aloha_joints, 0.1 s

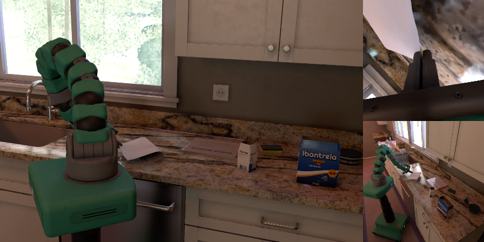R joints -82 15 -17 33 -103 11 116, 275 489 35, 75 32 -58, -63 6 -78, 2. Torso joints 423. Camera -260 -1191 619, 44 86 -26, 89 -45 3
[-1.424, 0.270, -0.290, 0.571, -1.790, 0.192, 2.017, 0.01, 0.423]

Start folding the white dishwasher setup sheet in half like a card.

[-1.424, 0.270, -0.290, 0.571, -1.790, 0.191, 2.016, 0.32, 0.423]
